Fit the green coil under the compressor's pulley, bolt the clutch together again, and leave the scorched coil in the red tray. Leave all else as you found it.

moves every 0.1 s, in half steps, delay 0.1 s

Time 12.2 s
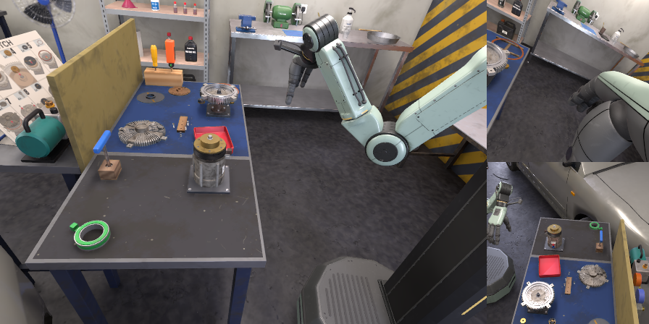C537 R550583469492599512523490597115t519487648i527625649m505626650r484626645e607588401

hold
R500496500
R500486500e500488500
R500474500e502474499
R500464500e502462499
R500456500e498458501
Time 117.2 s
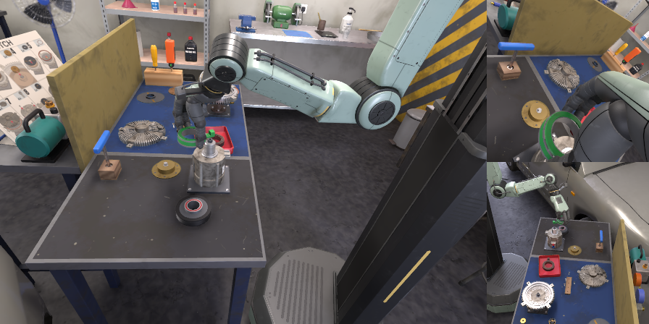C537 R475593403499600500444500583067t520511649i531597650m508597650r487552567e579556391

R531498528499536498500
R531498528501536497500
R529498527502534499500
R528498525500532500500
R521504519499524498500
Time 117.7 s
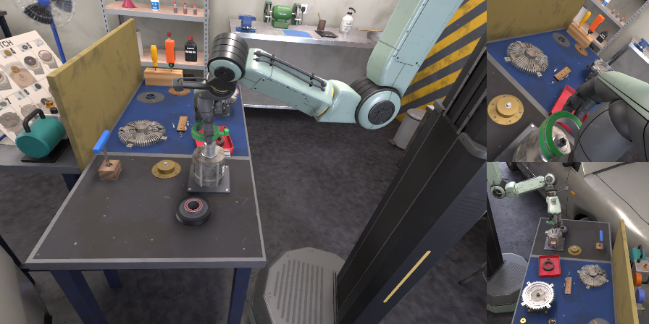C537 R483593411499600500475500597067t520511649i531597650m508597650r487552567e579556392

R512514512499514498500
R507516506
R503506501502502499500
hold
hold
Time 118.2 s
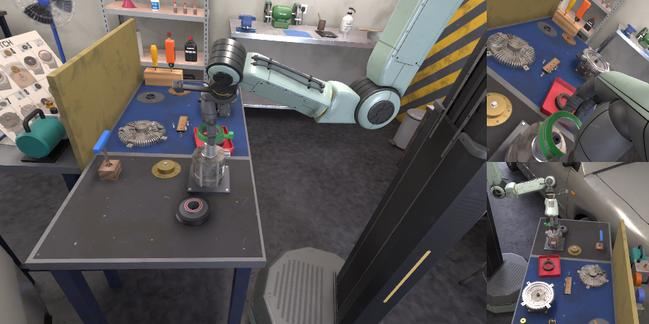C537 R486595413500600500485500599067t520511649i531597650m508597650r487552567e579556392

R500500500
R500506500497500499500
R498512501
R498518501
R500524500
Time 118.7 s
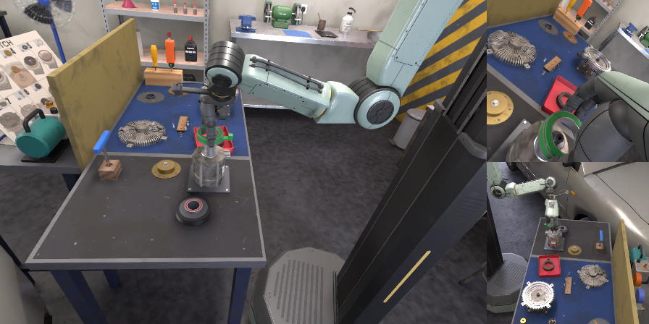C537 R485598413500600499485501599067t520511649i531597650m508597650r487552567e579556392

R502528499
R502528499
R500528500
R500528500
R500526500
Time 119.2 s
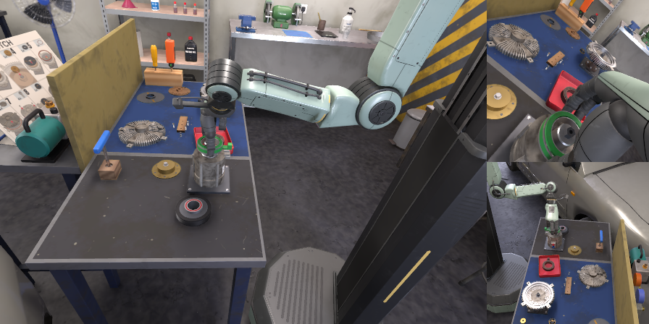C537 R485606413500600499485501599067t520511649i531597650m508597650r487552567e580556392

R502522499t502541492m500480496
R500518500
R500516500
R502514499
R502510499
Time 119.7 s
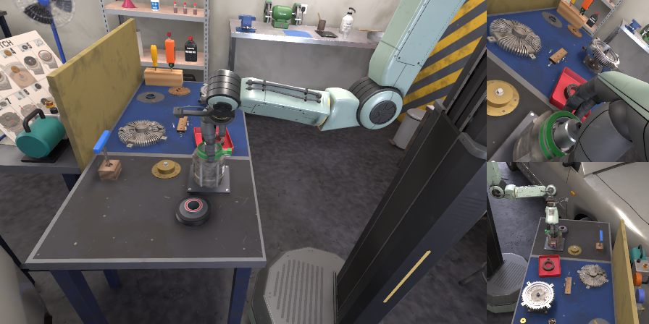C537 R485611413500600499485501599067t519511649i531597650m508598650r487552567e580556392

R502504499
R502498499
R502496499
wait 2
R500498500t501521498i498489499m500489498
R500496500t499500500i500499500m500499500
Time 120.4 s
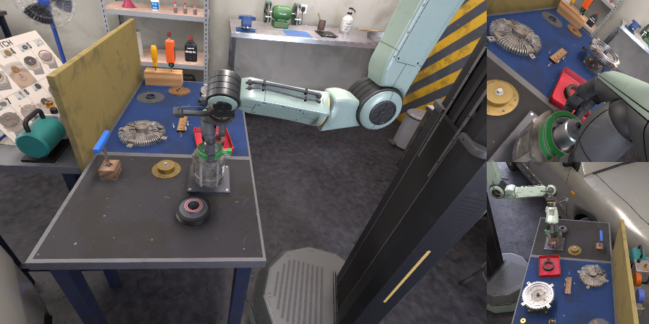C537 R485611413500600499485501599067t519511649i531597650m508598650r487552567e580556392

Rt500499500i500501500m500501500
hold
Rt500501500i500501500m500501500
Rt500499500i500501500
Rt500496500i500505500m500504500r500500501
Rt500493500i500509500m500509500r500498505
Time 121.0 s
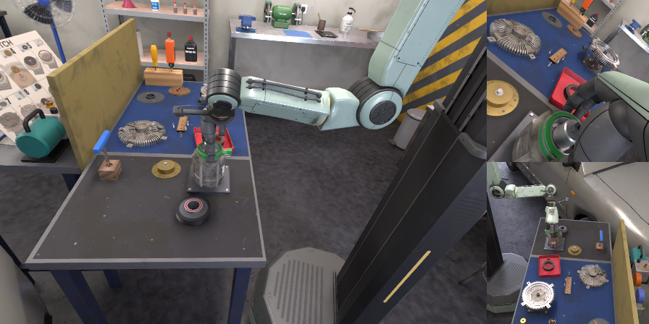C537 R485610413500600499485501599073t519508649i531600650m508600650r487552567e580556392

Rt501493500i500510500m500511500r500497508
Rt501496500i500506500m500507500r500497508
R500498500m500502500r500499506
R500482500r500500504
R500462500t500501500r500500503
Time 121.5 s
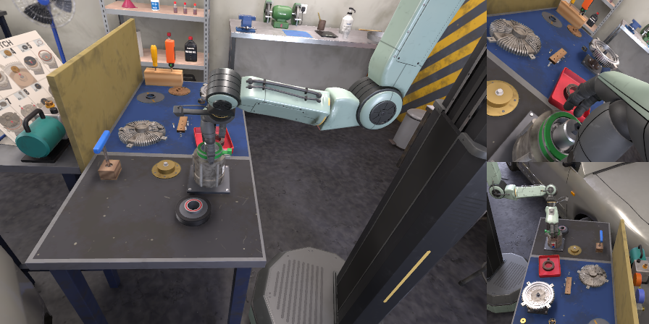C537 R486610413500600499485501599090t520501649i531610650m508611650r487548577e580556392

R498440496500496500500
R499430492500492500500t500498500i500503500m500503500
R496448480500480500500t500494500i500506500m500506500
R494474470499470498500t500492500i500507500m500508500
R494492466499464498500
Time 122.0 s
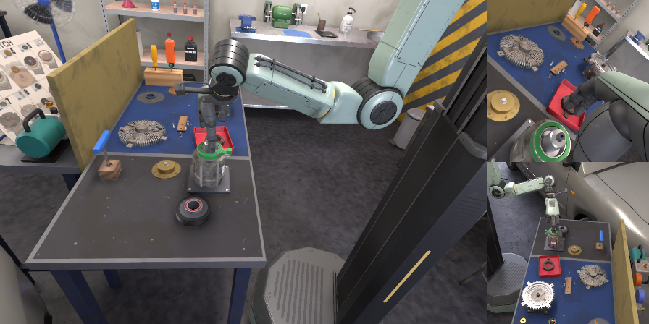C537 R485595410500600499474501597098t520498649i531615650m508615650r487548580e580556392

R493498464500464500500
R493502464500464500500
R493500464498464501500
R493500464498464501500
R494500466501464502500
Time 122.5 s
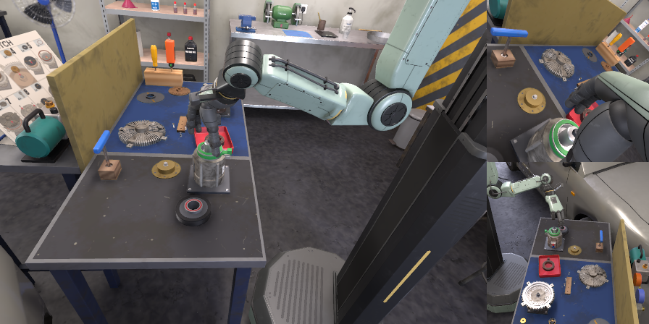C537 R483595400501600499443501582105t520494649i531618650m508619650r487548580e586557392

R492500464499464503500
R492500464498464501500
R494500466500464500500
R494500466500464500500
R493500464498464501500
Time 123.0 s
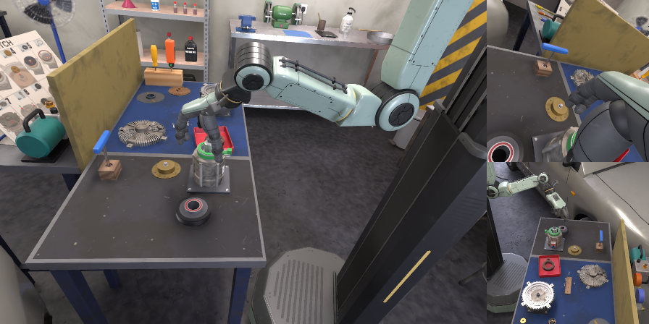C537 R481595390501600500418501558105t520494649i531618650m508619650r487548580e590557393

R492502466498464501500
R494504470498464501500
R495506472498464501500
R495508474500464500500
R495512478500464500500
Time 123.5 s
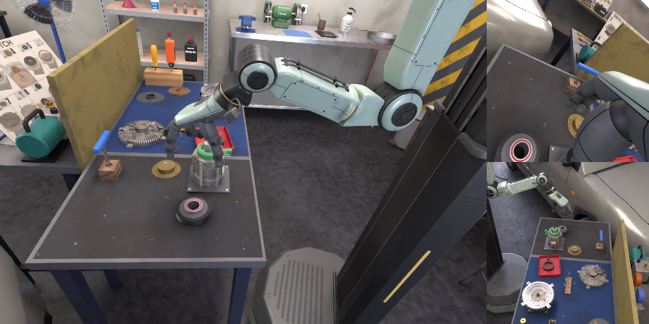C537 R479596382501600500403501526105t520494649i531618650m508619650r487548580e592557393

R497514482498466501500
R496516486498466501500
R497518488499464503500
R499522492499464503500
R500526494500464500500
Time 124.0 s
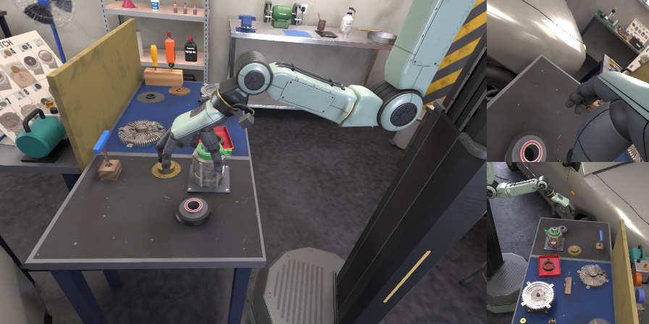C537 R478600377500600500400500492105t520494649i531618650m508619650r487548580e593557393

R498526496500464500500
R499528498500464500500
R500530500500464500500
R500530500500464500500
R500530500500464500500
